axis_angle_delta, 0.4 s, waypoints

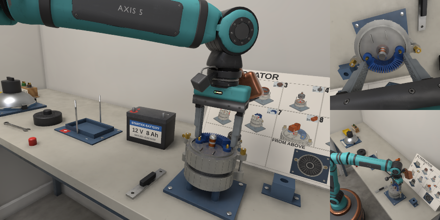R 617 -375 132, 1 0 -100, -21 98 0, 73. Base. Camera 214 -583 318, 71 65 -29, 69 -72 5

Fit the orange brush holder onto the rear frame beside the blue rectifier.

position: 0.0 0.0 0.5; rotation: 0.31 -0.93 0.20 0.1; gripper: 8.8
base: 0.0 0.0 0.0
